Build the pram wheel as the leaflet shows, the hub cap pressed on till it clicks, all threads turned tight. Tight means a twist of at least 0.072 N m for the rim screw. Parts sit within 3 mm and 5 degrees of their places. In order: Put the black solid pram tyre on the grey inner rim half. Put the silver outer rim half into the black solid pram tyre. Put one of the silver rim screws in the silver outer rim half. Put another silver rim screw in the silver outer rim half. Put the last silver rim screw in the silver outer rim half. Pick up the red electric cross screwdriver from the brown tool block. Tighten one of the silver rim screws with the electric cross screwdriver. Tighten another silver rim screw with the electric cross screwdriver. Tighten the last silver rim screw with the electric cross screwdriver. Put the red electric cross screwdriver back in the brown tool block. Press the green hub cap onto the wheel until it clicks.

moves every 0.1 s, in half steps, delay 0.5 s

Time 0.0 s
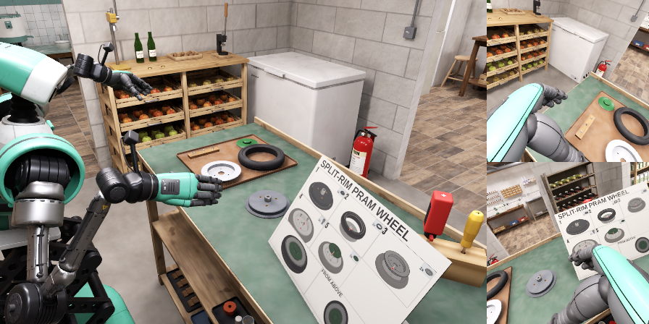C529 R469621432521556580598491481096t515488623i521606624m504606625r487607622l472604602e387663376 L408603559574568495496498400096t515512623i521394624m504394625r487393622l472396602e315599591

hold
B501497500
B504489499
B509478499
B514467498
B518457498
B521449497
B523443497
B525439497
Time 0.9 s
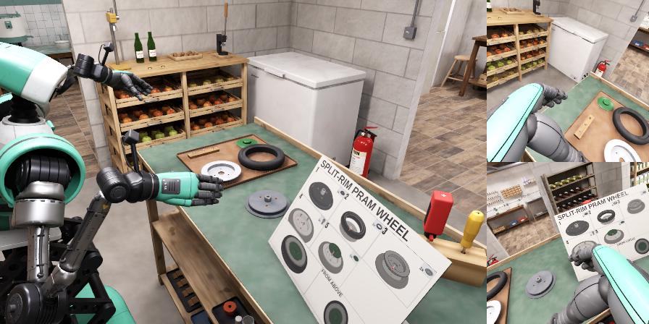C529 R472620430521556580598491480096t515488623i521606624m504606625r487607622l472604602e390663374 L411603557574567495496497400096t515512623i521394624m504394625r487393622l472396602e319599589

B526436497
B526436497
B525438497
B523442497
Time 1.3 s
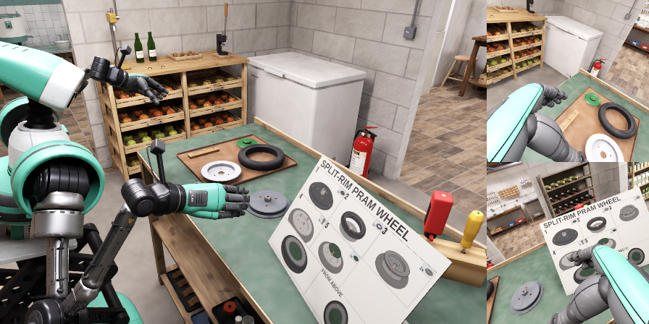C529 R491621417522556580598491480096t515488623i521606624m504606625r487607622l472604602e408663362 L431604544574568494495498400096t515512623i521394624m504394625r487393622l472396602e339599578

B521448497
B517457498
B514467499
R494496504 B509478499
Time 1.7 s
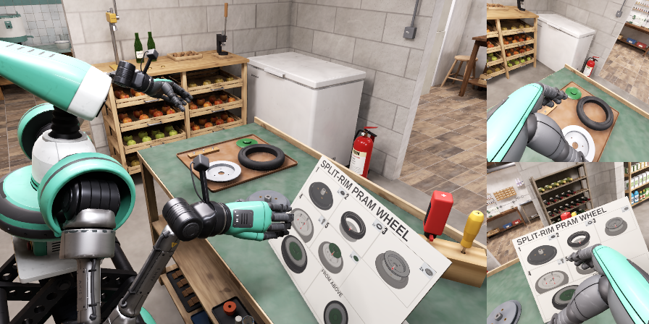C529 R515621400522556580597492479096t515488623i521606624m504606625r487607622l472604602e431663346 L456604528573568494494498400096t515512623i521394624m504394625r487393622l472396602e363599563

B505489499
hold
hold
hold
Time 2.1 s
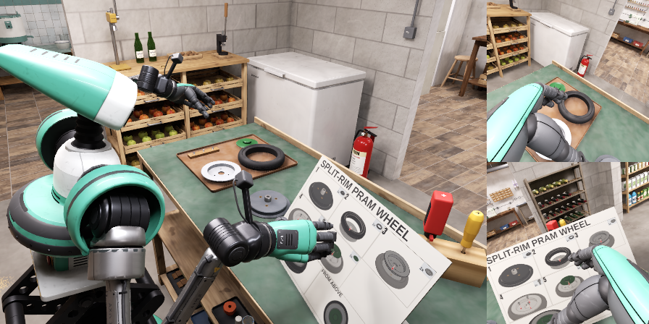C529 R531621388522556580597492478096t515488623i521606624m504606625r487607622l472604602e447663335 L473604517573568494493498400096t515512623i521394624m504394625r487393622l472396602e380599552

hold
hold
hold
hold
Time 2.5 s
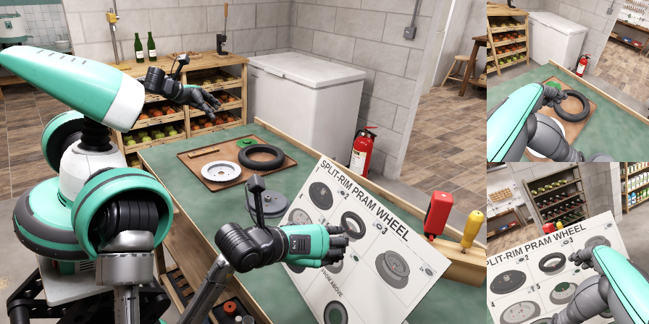C529 R533621387523556580597491478096t515488623i521606624m504606625r487607622l472604602e449663334 L475604515573568493493498400096t515512623i521394624m504394625r487393622l472396602e383599550

L510518526500496502500t500499500i500501500m500502500r500502500l500501501
L525538554500492506500t500493501i500507501m500507500r500507500l500505503
L535554573500488508500t500488501i500512501m500512500r500512500l500508504
L537558581500486508500t500485501i500514501m500512500r500512500l501508504
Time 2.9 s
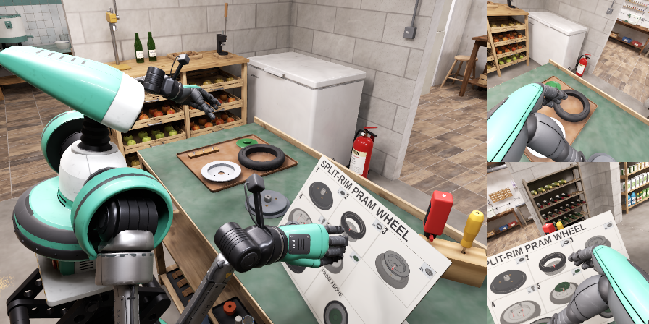C529 R533621387523556580597492478096t515488623i521606624m504606625r487607622l472604602e449663334 L476604515573568493493498400096t515512623i521394624m504394625r487393622l472396602e383599550

L539560585500484506500t500487500i500512500m500512500r500512500l501508504
L539560585500484506500t500493500i500505500m500507500r500506500l500506503e504516502
L539560585500486508500t500489500i500505500m500504500r500507500l500508502e508516502
L539560585500486508500t500497500i500502500m500502500r500502500l500505501e518516500
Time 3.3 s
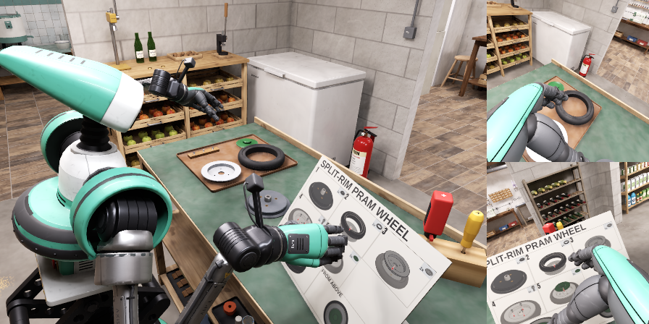C529 R533621387523556580597491478096t515488623i521606624m504606625r487607622l472604602e449663334 L480610524571570497498498400088t515505624i521402625m504401625r488401622l472401605e382602551

L539562585500484508500t500496500r500504500l500503500
L539560585500484506500t501484498i500509499m500506499l499499499
L539560585500484508500t500501500i500502500m500502500l499495498
L539560583500486508500m500502500l499497498
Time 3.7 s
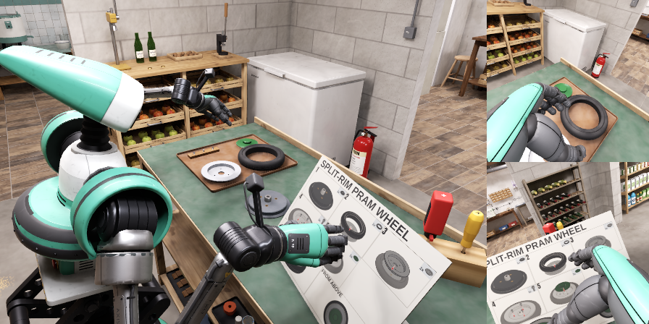C529 R533621387523556580597491478096t515488623i521606624m504606625r487607622l472604602e449663334 L487623542567574504508498400063t515491624i521413626m504412625r488412622l473411609e384606551

L539560583500486506500e540514493
L539560581500486506500l499497499e548512489
L535550573502486506500e544512489
L527540558502490504500e540512489
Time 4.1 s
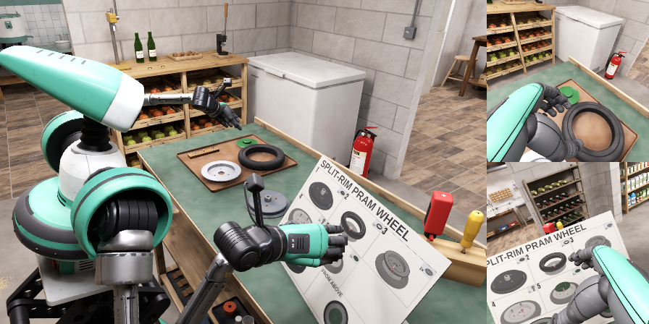C529 R533621387523556580597491478096t515488623i521606624m504606625r487607622l472604602e449663334 L495636560562578510519498402047t516480624i521420625m504417625r488416622l473417611e389611551

L515524534500494502500l499497498
L506504512l499497498
Ll499497498
Ll499496498
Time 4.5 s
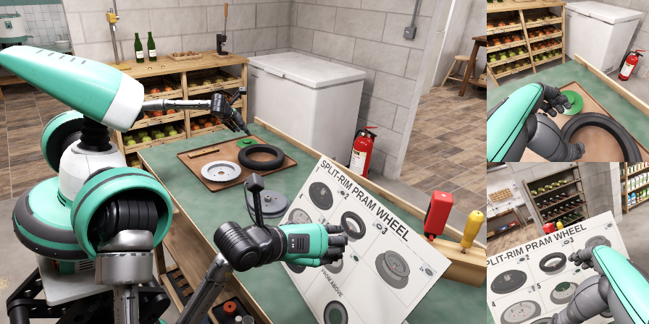C529 R533621387523556580597491478096t515488623i521606624m504606625r487607622l472604602e449663334 L503648577556581516528499404057t515489624i521417626m504417625r488416622l473417611e398613549

Ll499496498
Ll499496498
L502498500
hold
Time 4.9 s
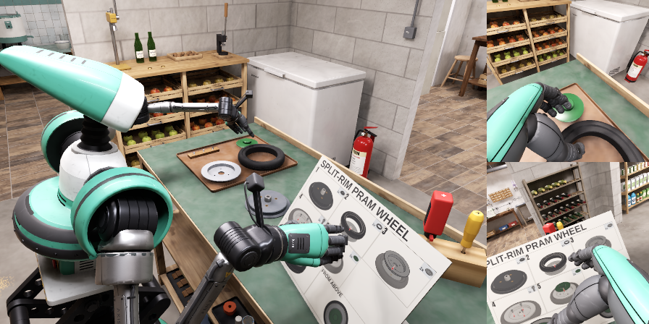C529 R533621387523556580597491478096t515488623i521606624m504606625r487607622l472604602e449663334 L505651581555582517530499405058t515489624i521417626m504417625r488416622l473418611e401615548

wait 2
L504520510500490500500
L510540520500482500500
L514558526500476500500
L512558526500476500500
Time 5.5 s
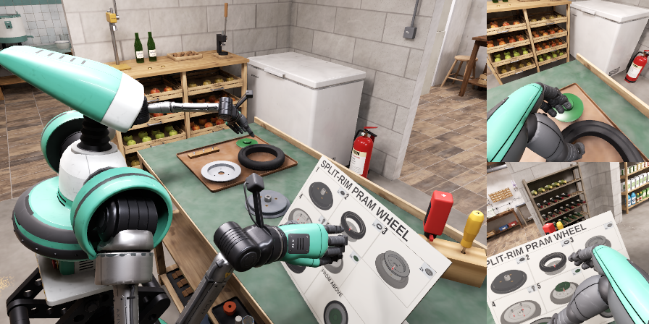C529 R533621387523556580597491478096t515488623i521606624m504606625r487607622l472604602e449663334 L505651581555582517530500405058t515489624i521417626m504417625r488416622l473417611e401615548

L508556518500484500500
L502548510
L500542504e508512496
L500538502e504508496
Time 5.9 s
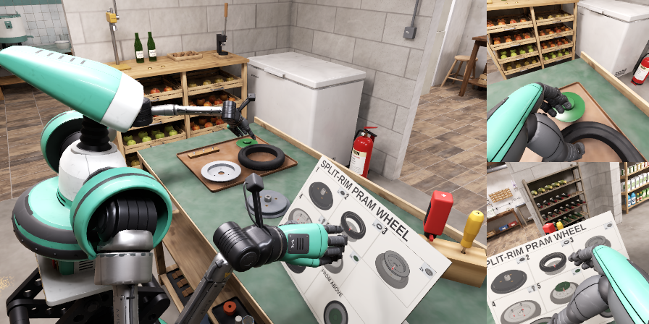C529 R533621387523556580597491478096t515488623i521606624m504606625r487607622l472604602e449663334 L507658585553582523540499408058t515489624i521417626m504417625r488416622l473417611e407618546

L500522500
hold
hold
hold
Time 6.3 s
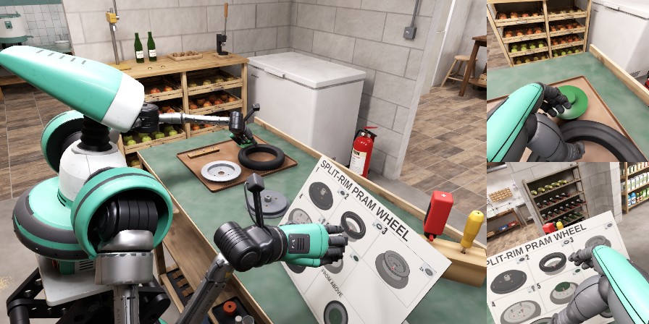C529 R533621387523556580597491478096t515488623i521606624m504606625r487607622l472604602e449663334 L508668587551582526546500411058t515489624i521417626m504417625r488416622l473417611e411622544

hold
Lt500497500i500503500m500503500r500503500l499495498
Lt500495500i500505500m500505500r500505500l499497498
Lt500495500m500505500r500505500l499497498
Lt500496500i500505500m500505500r500505500l499497498
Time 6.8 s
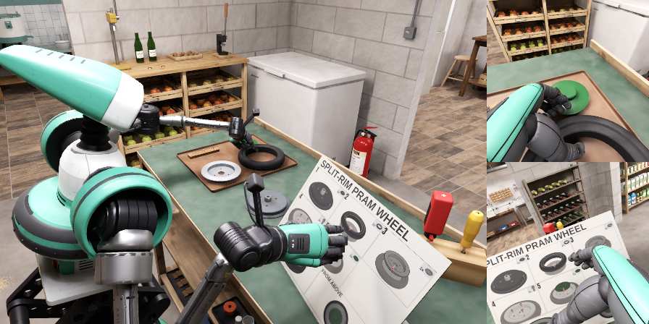C529 R533621387523556580597491478096t515488623i521606624m504606625r487607622l472604602e449663334 L508671587551582526546500411058t515489624i521417626m504417625r488416622l473417611e411622544

L500500500t500496500i500505500m500505500r500505500l499497498
Lt500496500i500505500m500505500r500505500l499497498
Lt500496500i500506500m500505500r500505500l499492498
Lt500496500i500506500m500505500r500505500
Lt500496500i500506500m500505500r500505500
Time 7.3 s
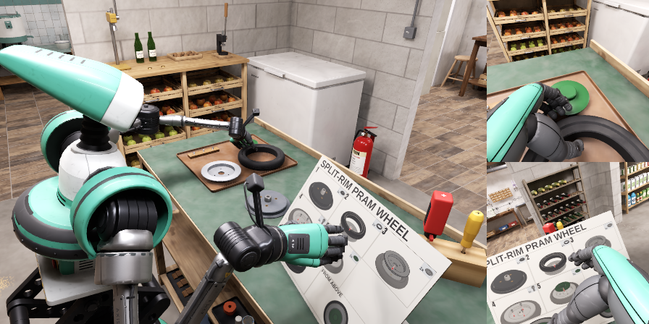C529 R533621387523556580597491478096t515488623i521606624m504606625r487607622l472604602e449663334 L508671587551582526546500411047t515484624i521422626m504422625r488422622l473417611e411622544

Lt500496500i500506500m500505500r500505500
Lt499496500i500506500m500505500r500505500
Lt499496500i500506500m500499500r500505500
Lt499500500i500506500r500505500
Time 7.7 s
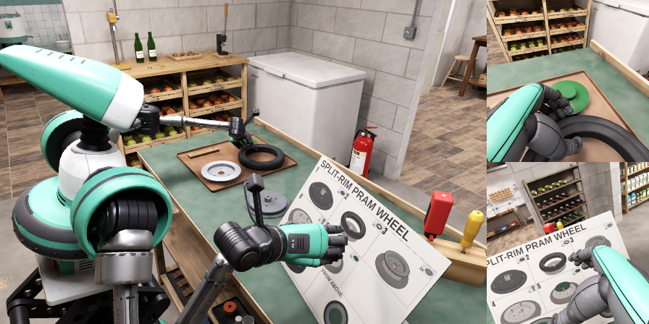C529 R533621387523556580597491478096t515488623i521606624m504606625r487607622l472604602e449663334 L508671588551582526546500411035t515480625i521430626m504429625r488428622l472412610e411622544

Lt501492498i500505498m500503499r500506500
Lt502476493i499512495m500508498l500501500
Lt504462484i499518492m500512496r500505498l500502501
Lt505460483i499520492r500507498l500502501
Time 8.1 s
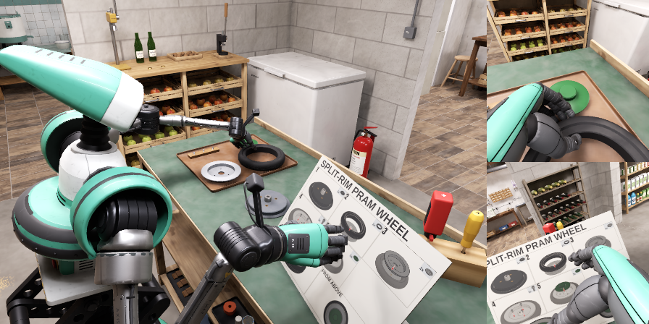C529 R533621387523556580597491478096t515488623i521606624m504606625r487607622l472604602e449663334 L508671588551582526546500411027t515476625i521436626m504432626r488435622l472410609e411622544

Lm501511496l501502501
Lm501511496r501506498l501501500
Lt503461483i499521491r501507498
Lr501506498
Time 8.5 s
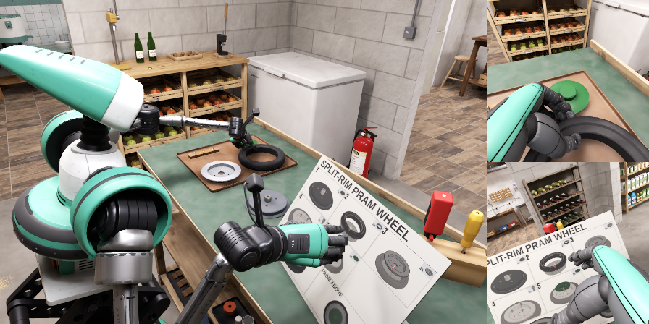C529 R533621387523556580597491478096t515488623i521606624m504606625r487607622l472604602e449663334 L508671587551582526546500411023t515475624i521438625m504434625r487438622l472411609e411622544

L500494500l500501500
L500468500
L500436496500500500500
L502410480500504500500
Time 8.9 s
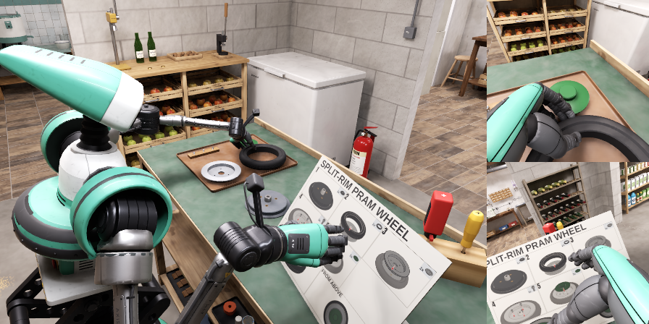C529 R533621387523556580597491478096t515488623i521606624m504606625r487607622l472604602e449663334 L508671588551582527546500411023t516474624i521438625m504435625r487439622l472413610e411622544

L505410458500508500500e494462506
L513436430500516500500e492472506
L518470404498524500500e494488504
L522492390498528500500e496498502
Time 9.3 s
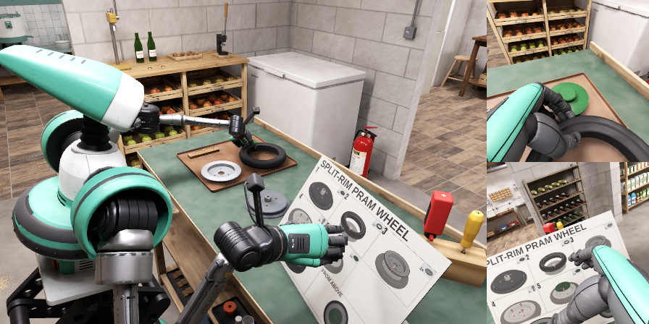C529 R533621387523556580597492478096t515488623i521606624m504606625r487607622l472604602e449663334 L508665587551582527546500411023t516474624i520438625m504435625r487439622l472414610e411620544

L522496388500528500500e504498498
L522500388500528500500e512502494
L522498388498528500500e516502492
L522498388498526500500e520500490
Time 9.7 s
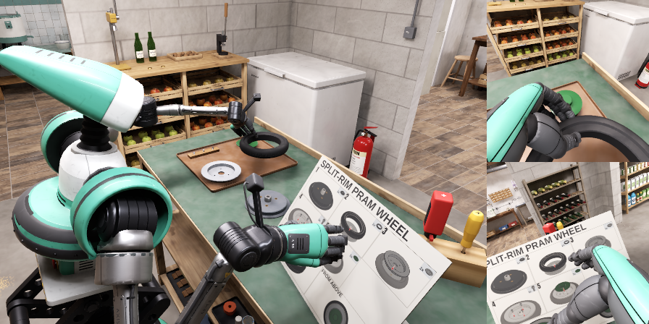C529 R533621387523556580597492478096t515488623i521606624m504606625r487607622l472604602e449663334 L510653574553582521537500407023t516474624i520438625m504435625r487439622l472414610e409615545

L522500388498526500500e524500488
L524498388498528498500e526500486
L522498388498528500500e528500484
L520500390500528500500e532500479
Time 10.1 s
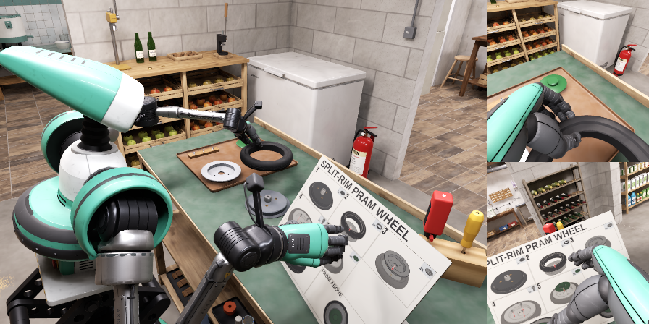C529 R533621387523556580597491478096t515488623i521606624m504606625r487607622l472604602e449663334 L515652551556582511518501402023t516474624i520438625m504435625r487439622l472414610e411615544

L520502398500526500500e532502479
L515518430498518500500e524510484
L507532464498508500500e512516492
L502524490
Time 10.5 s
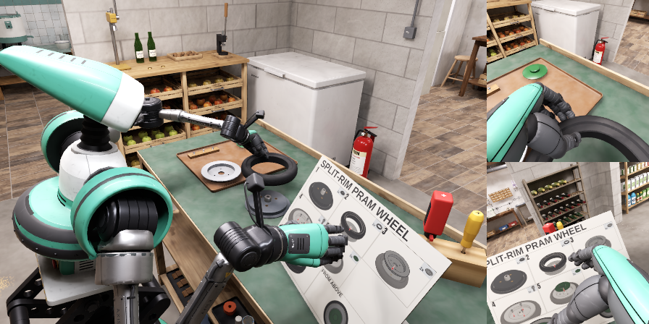C529 R533621387523556580597491478096t515488623i521606624m504606625r487607622l472604602e449663334 L520652527557582500499500400023t516474624i520438625m504435625r487439622l472414610e417615541

Lt502461483i500520492r501507497l500501500
L498500500
L498500500498500500500
L498504502
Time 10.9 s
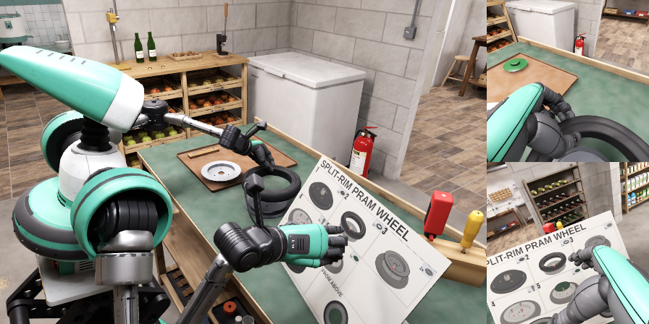C529 R533621387523556580597492478096t515488623i521606624m504606625r487607622l472604602e449663334 L523656511557582492486500401023t516474624i520438625m504435625r487439622l472414610e422617538

L492522506
L484544510
L484550508500500498500
L490542504
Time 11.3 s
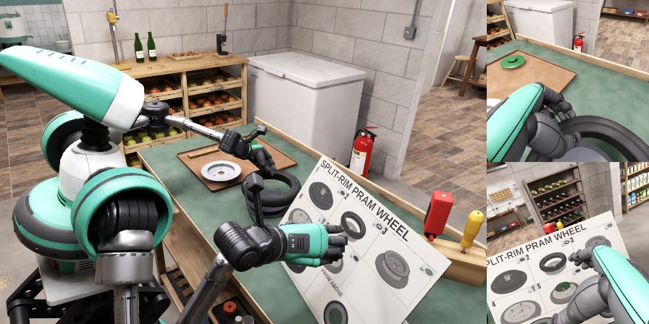C529 R533621387523556580597491478096t515488623i521606624m504606625r487607622l472604602e449663334 L523657511557582492486500401023t516474624i523439625m504435625r488438622l472415610e422617537

L496538500e498512500
L500534500
L500520500
hold
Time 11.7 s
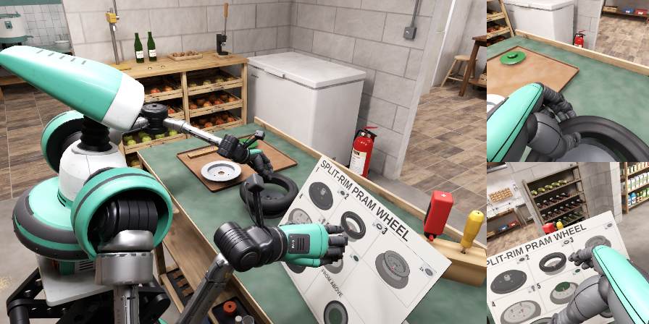C529 R533621387523556580597492478096t515488623i521606624m504606625r487607622l472604602e449663334 L521665513557582492486500401023t516474624i523439625m504435625r488438622l472415610e420621539

hold
hold
L500498500
Lt501469489i498515495m500508498r501505498
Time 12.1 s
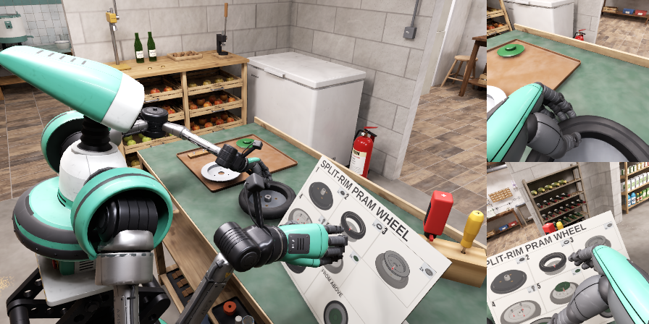C529 R533621387523556580597492478096t515488623i521606624m504606625r487607622l472604602e449663334 L521671513558581492486500401023t516474624i523439625m504435625r488438622l472415610e420624539

Lt500489497i499505498m500503499r500502499
Lt500501500i500499500m500499500r500499500
Lt500501500r500499500l500498500
Lt500501500i501498500m500498500r500498500
Lt500501500i500498500m500498500r500498500l500497500
Lt500504500i500493500m500494500r500493500l500495499
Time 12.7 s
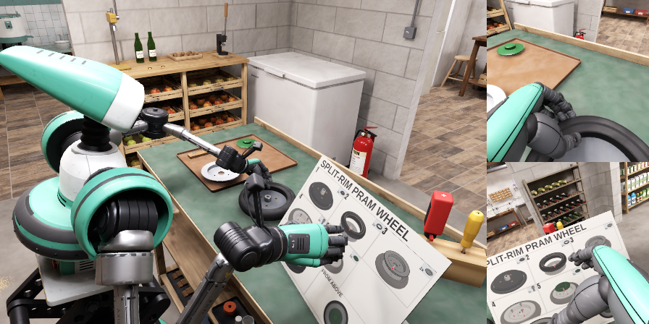C529 R533621387523556580597492478096t515488623i521606624m504606625r487607622l472604602e449663334 L521671513558581492486500401024t516475624i522438625m504434625r488438622l472415610e420624539

Lt500508500i499487500m500489500r500489500l500490496
Lt500508500i499487500m500489500r500489500l500491496
Lm500494500r500490500l500494497
Lt499502500i499496500l500497499
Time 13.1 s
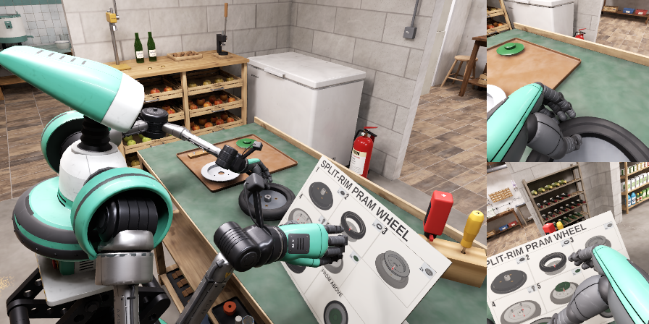C529 R533621387523556580597491478096t515488623i521606624m504606625r487607622l472604602e449663334 L521671513558581492486500401028t516477625i523436625m504432625r488436622l472412610e420624539

Ll500499500
Ll499500500
Ll500502501
Ll500503501
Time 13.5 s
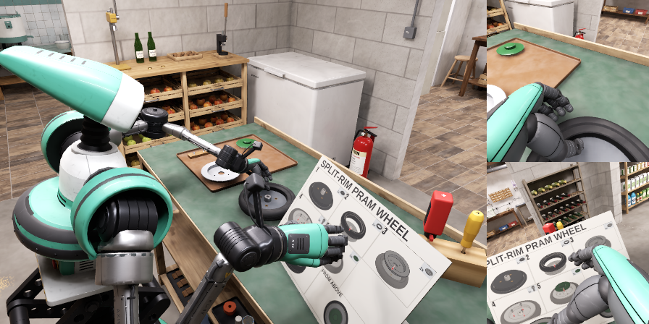C529 R533621387523556580597492478096t515488623i521606624m504606625r487607622l472604602e449663334 L520671513558581492486500401049t516485625i522422625m504421625r488423622l473405607e420624539

Ll500504501
L500496500l500504501
L500480500l500503501
L498462500l500503501
L498446500l500504501
L500442498l500502500e500470502
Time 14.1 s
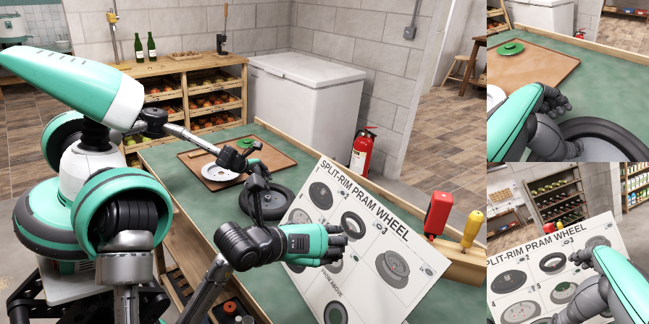C529 R533621387523556580597492478096t515488623i521606624m504606625r487607622l472604602e449663334 L520671513558581492486500401050t515486625i521421625m504421625r488420622l472408608e420624539

L500448500l500502500
L500460498l500502500
L500478500l500504500
hold
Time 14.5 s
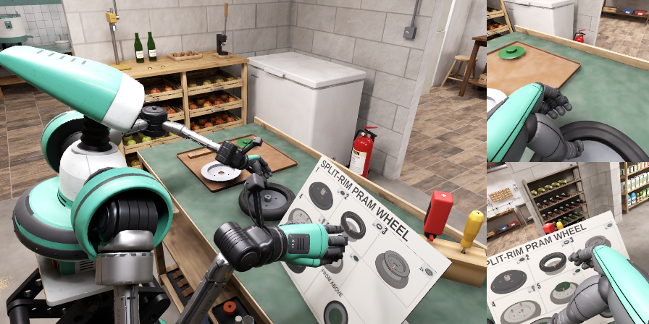C529 R533621387523556580597491478096t515488623i521606624m504606625r487607622l472604602e449663334 L520665513558581492486500401050t515486625i521421625m504421625r488420622l472413609e419621539

hold
hold
hold
Lt500502500i500496501m500498500r500501500
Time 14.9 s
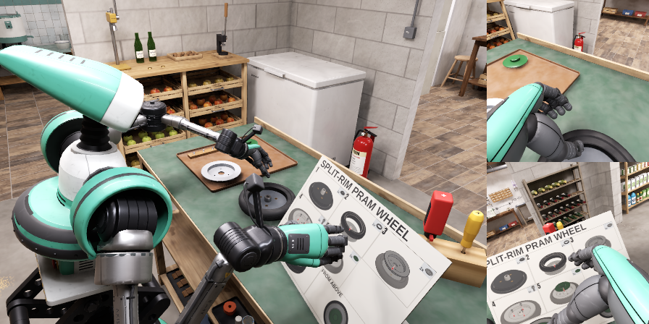C529 R533621387523556580597491478096t515488623i521606624m504606625r487607622l472604602e449663334 L520656513558581492486500401050t515486625i521421625m504421625r488420622l472416609e419617539

Lt500510501i501487502m500492501r500515494l501507500
Lt500520500i502483501m501482501r501534477l504527493
Lt500522498i502480498m502478500r502535458l507541472
Lt501515497i502487497m502482499r503520456l505533456
Lr501506473l502513461
Lt500503499l500501480
Li500499500l500498495
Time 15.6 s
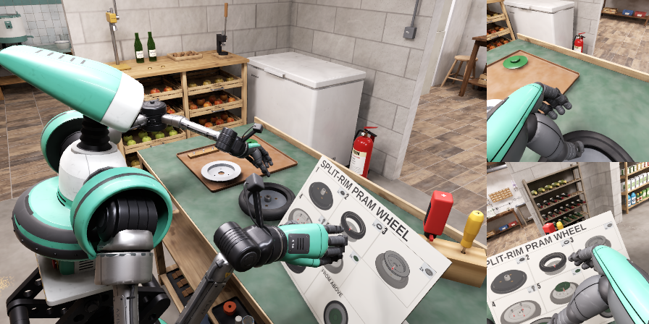C529 R533621387523556580597491478096t515488623i521606624m504606625r487607622l472604602e449663334 L521656513558581492486500401065t515493625i522411627m504415626r487431618l473423609e419617539

Lr500500498l501500498
Lr500500498l501500498
L496494500500502502500t500490502i500507501m500504500r500500497
L488478502502502504500t500484502i500512501m500510500
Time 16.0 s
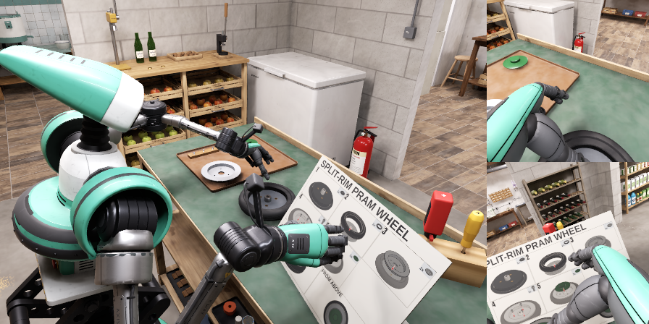C529 R533621387523556580597491478096t515488623i521606624m504606625r487607622l472604602e449663334 L521656513558581492486500401096t515511623i524395624m506394625r490460571l478462563e419617539

L472468506504504508500t500484501i500512500m500512500
L446478513506510518500t500488500i500512500m500512500
L424498519508514526500t500489500i500512500m500512500
L414508523509516530500t500487500i500513500m500512500e444480529
L412510524511518532500t500493500i500512500m500512500
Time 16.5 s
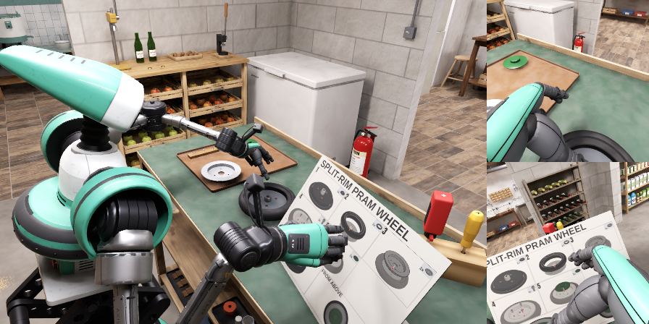C529 R533621387523556580597492478096t515488623i521606624m504606625r487607622l472604602e449663334 L520656513557582491485500401094t515507624i524399625m506396625r490460567l479461559e419616540

L410510522511518534500t500496500i500505500m500511500
L410510522511516534500t500498500i500504500m500505500
L410510522509516532500t500497500m500504500
L412512522509518532500i500503500r500500499
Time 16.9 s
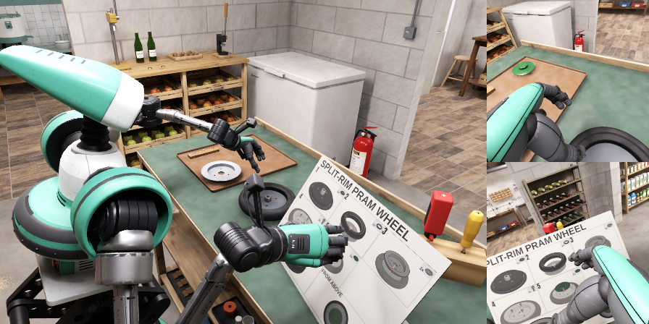C529 R533621387523556580597491478096t515488623i521606624m504606625r487607622l472604602e449663334 L508653516545589492478502402060t515489625i524416625m506412625r490460567l479461559e410613545

L412512522511518532500t500501500i500501500m500501500e444486511
L422514519511516530500t500499500
L446524511506510520500
L472530504502504512500
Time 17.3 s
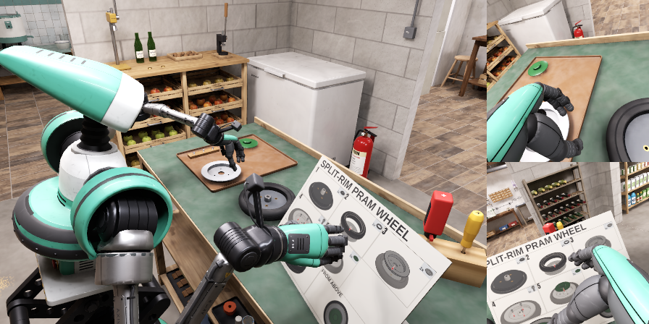C529 R533621387523556580597492478096t515488623i521606624m504606625r487607622l472604602e449663334 L489655520523597495466503406044t515483625i524425625m506424625r490460567l479461559e398611549

L492520502
hold
L500500500
hold
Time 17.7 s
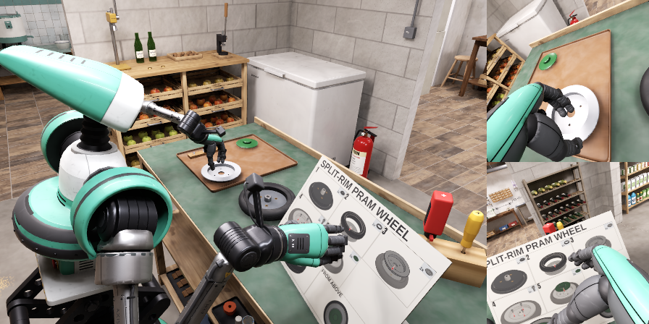C529 R533621387523556580597491478096t515488623i521606624m504606625r487607622l472604602e449663334 L471658524503600499455501411041t515482625i524426625m506425625r490460566l479461559e388609551

L500506502
L502528504
L502546506
L502548506
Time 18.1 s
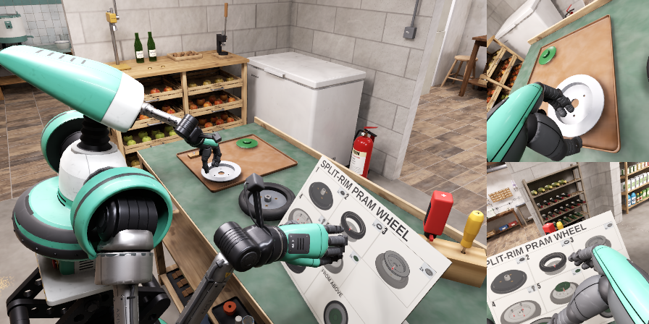C529 R533621387523556580597492478096t515488623i521606624m504606625r487607622l472604602e449663334 L469661525500600500454500411040t515481625i524426625m506425625r490460566l479461559e388610551

L502540504
L500536500
L500532498
L500518500
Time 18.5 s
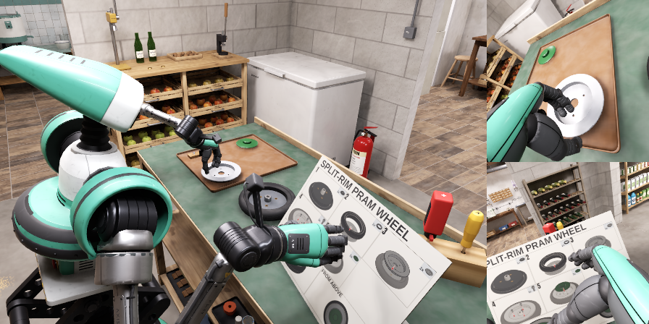C529 R533621387523556580597491478096t515488623i521606624m504606625r487607622l472604602e449663334 L469665525500600500454500411040t515481625i524426625m506425625r490460566l479461559e388613551

hold
Li500499500
hold
L500502500t500496500i500503500m500503500
